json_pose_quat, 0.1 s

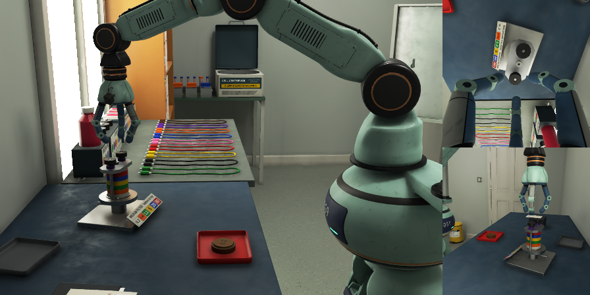R 621 -196 216, 0 -1 -100, 85 -52 0, 50, tips 0 -33 146, 29 16 146, -29 17 146. Base. Camera 416 1029 516, -5 -96 -26, -100 5 0
{"arm": {"position": [0.621, -0.196, 0.216], "rotation": [0.002, 0.873, 0.488, -0.002], "gripper": 0.050, "thumb": [0.000, -0.033, 0.146], "index": [0.029, 0.016, 0.146], "middle": [-0.029, 0.017, 0.146]}, "base": [0.000, 0.000, 0.000]}

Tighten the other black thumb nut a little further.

{"arm": {"position": [0.618, -0.205, 0.206], "rotation": [0.000, 0.755, 0.655, -0.006], "middle": [-0.028, 0.017, 0.146]}}
